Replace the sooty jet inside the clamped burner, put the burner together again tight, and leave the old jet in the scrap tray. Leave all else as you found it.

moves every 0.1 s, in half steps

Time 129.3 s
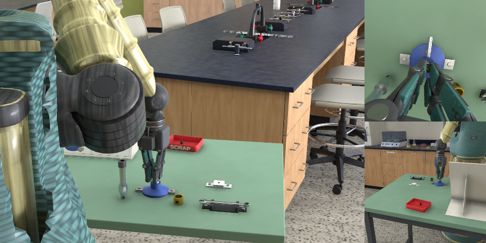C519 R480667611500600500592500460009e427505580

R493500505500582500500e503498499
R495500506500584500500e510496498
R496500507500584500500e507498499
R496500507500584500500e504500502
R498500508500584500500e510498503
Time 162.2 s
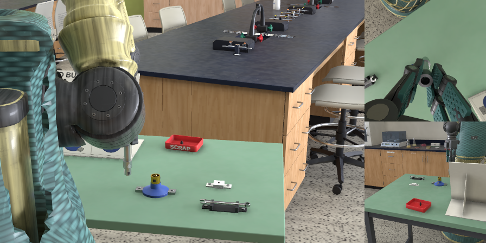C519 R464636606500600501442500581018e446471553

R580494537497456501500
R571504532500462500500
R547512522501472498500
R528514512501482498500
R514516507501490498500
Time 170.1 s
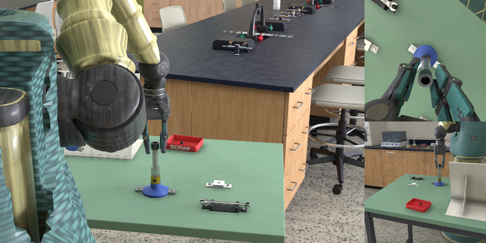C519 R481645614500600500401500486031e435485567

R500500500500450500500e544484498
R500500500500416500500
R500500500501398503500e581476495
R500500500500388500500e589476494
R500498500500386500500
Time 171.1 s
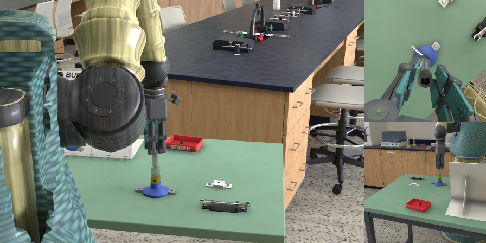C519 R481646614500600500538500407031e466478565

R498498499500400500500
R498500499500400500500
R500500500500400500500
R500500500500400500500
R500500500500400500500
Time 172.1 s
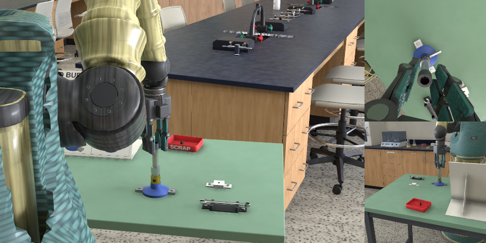C519 R481645614500600500573500568031e466478565

R498500499502400501500
R500500500502400501500
R500498500500400500500
R500498500500400500500
R500498500500400500500
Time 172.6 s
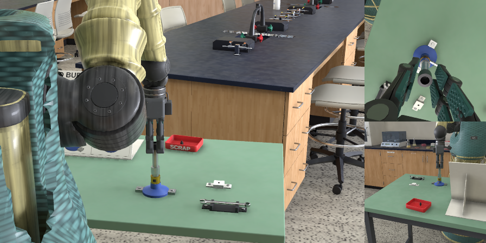C519 R481645614500600500485500599031e467478565

R500500500500400500500
R500500500500410500500
R498500499500426500500
R498500499500450500469
R498500499500478500500
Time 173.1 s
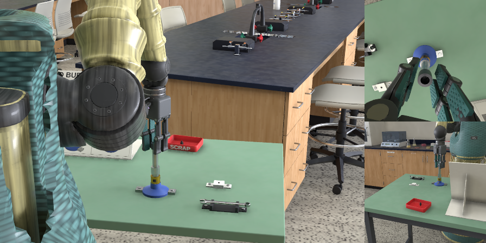C519 R481645614500600500421500561031e467478565

hold
hold
R500500500500500500500
hold
R500500500500522500500
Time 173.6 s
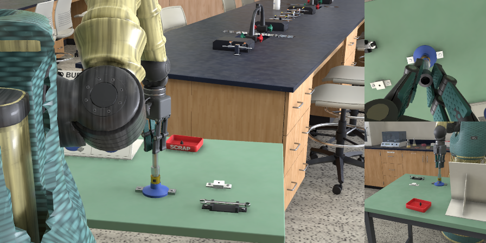C519 R481645614500600500421500561018e467478565

R500500500500560500500
R500500500500590500500
R500500500501606498500
R499500502499614497500
R499500502498616499500
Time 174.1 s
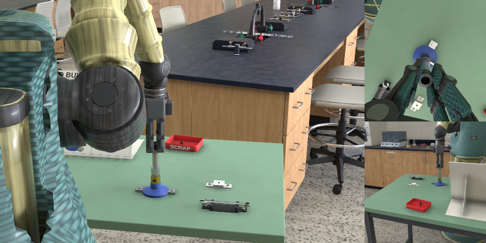C519 R481645614499600500502500600018e451480566

R499500502498608499500
R500500500499598497500
R500500500499590497500e437524504
R499500502498588499500e474512502
R500500500498588499500e490504502
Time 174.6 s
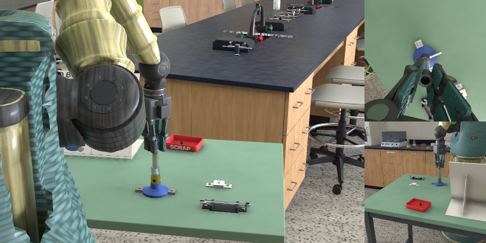C519 R481645613500600501581500558018e435486567

R500500500498588499500e496502500
R499500502498588499500e497502501
R499500502497588501500e487508503
R499500502499588502500e487508503
R499500502500588500500e496502503
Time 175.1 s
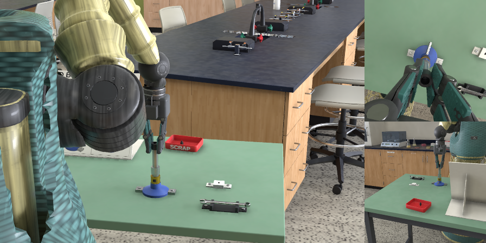C519 R481645613500600500597500477018e432487567

R499500502500588500500e506498501
R499500502499588502500e506498501
R500500500499588502500e504500500
R499500502500588500500e506500501
R499500502499588502500e506498501
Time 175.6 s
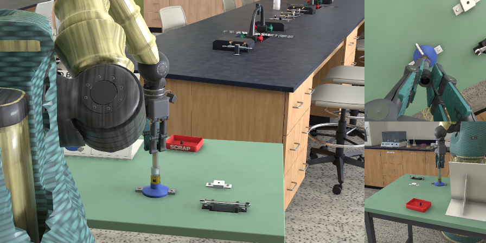C519 R481645613500600500546500411018e433486567

R500500500499588502500e504500502
R500500500500588500500e504498500
R500500500500588500500e506498501
R500500500500588500500e506498501
R500500500500588500500e504500500
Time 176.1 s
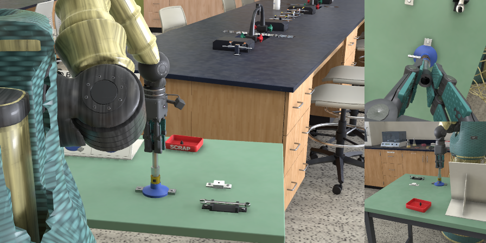C519 R481645613500600500464500407018e433486568

R500500500500588500500e504500500
R500500500500588500500e503500499
R500500500500588500500e502500501
R500500500500586500500e499500502
R500500500500576500500e511496501
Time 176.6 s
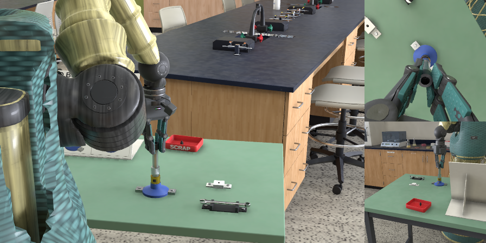C519 R481645613500600500407500464018e434486568

R500500500500560500500e521494499
R500500500500534500500
hold
hold
R500500500500500500513
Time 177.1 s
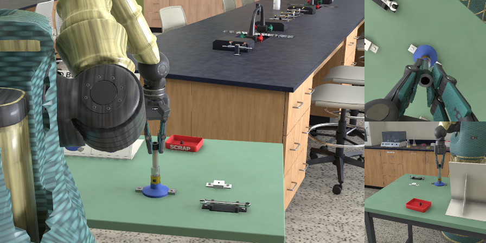C519 R481646614500600500401500485018e435485567

hold
hold
hold
R500500500500490500500
R500500500500456500500e544484498
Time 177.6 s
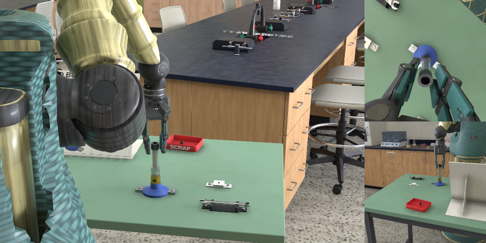C519 R481646614501600500403501477031e436485567

R500500500500420500500
R500498500502398501500e580474494
R500498500500390500500e585476492
R498498499500386500500
R498498499499388502500e575488494
